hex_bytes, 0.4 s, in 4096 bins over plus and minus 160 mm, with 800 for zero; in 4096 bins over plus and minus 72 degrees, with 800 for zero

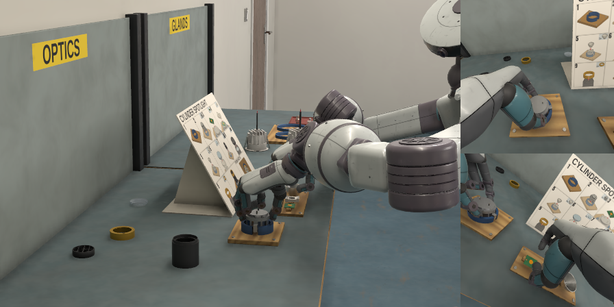R 161 547 1932, 0 100 -1, -99 0 14, 21, tips 24 30 133, 25 87 135, 9 55 93. L 69 546 1737, -4 91 42, 100 0 10, 33, tips 22 -21 153, 21 -93 154, 9 -55 79. Base. Camera 600, 0 22 97, 100 -1 0

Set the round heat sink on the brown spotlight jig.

800800800800800800D318008008008008008008008008007E77FE82E800800800D9D800800800800800800800800800800800800
